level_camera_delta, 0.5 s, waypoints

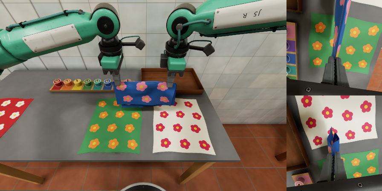R 101 299 354, 0 100 0, -5 0 -100, 3. L -100 300 365, 0 100 0, -4 0 -100, 2. Base. Head 0 46. Camera 513, 0 72 70, 100 0 0

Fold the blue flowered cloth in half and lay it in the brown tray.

R500500500500500500497 L500500500500500500498 B510392499
